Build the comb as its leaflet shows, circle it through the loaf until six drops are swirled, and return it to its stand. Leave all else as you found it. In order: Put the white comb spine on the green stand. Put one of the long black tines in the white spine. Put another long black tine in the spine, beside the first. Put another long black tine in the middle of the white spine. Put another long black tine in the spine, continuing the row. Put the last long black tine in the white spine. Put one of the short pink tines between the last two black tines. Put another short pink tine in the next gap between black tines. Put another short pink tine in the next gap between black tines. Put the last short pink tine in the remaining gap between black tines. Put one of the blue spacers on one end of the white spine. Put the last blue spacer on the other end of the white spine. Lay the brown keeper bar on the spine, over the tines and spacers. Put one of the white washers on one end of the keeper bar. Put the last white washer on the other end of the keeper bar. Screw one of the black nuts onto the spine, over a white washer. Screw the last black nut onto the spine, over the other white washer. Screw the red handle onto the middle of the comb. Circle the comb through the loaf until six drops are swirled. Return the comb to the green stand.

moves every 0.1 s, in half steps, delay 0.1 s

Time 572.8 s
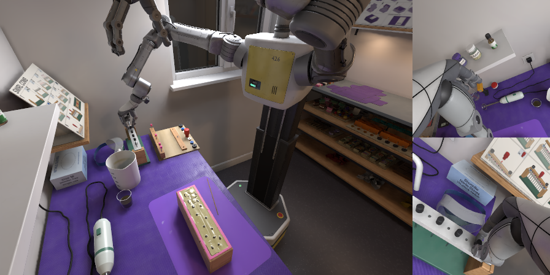C535 R391642478498600499411497455001t516537634i518561636m507548570r489545563e444530544 L460520373500600500575500566104t509510633i525388635m506387635r489387631e556505357

Rt501503499i500496499
Rt500501500i500500501
Rt500499500i500501500
hold
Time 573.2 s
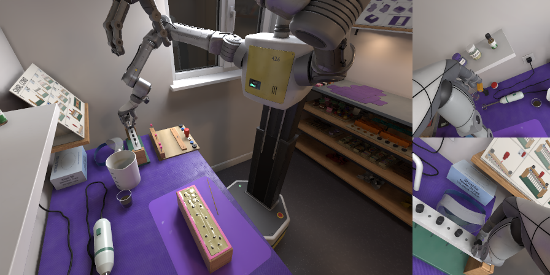C535 R391642478498600499411497455002t516537634i517562637m507548570r489545563e444530544 L460520373500600500575500566104t509510633i525388635m506387635r489387631e556505357

Rt500499500i500501499
Rt500499500
Rt500498500i500502500
hold
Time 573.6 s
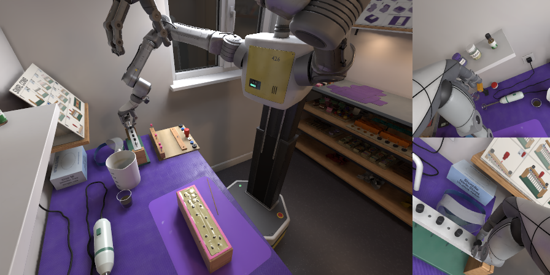C535 R391642478498600499411497455004t516535634i518563636m507548570r489545563e444530544 L460520373500600500575500566104t509510633i525388635m506387635r489387631e556505357

R506484501i499503500m500500502r500499503
R511462501t500501500m500499505r500499505
R534462505499502502500m500500505r500499506
R569482512499502506500m500501504r500499504
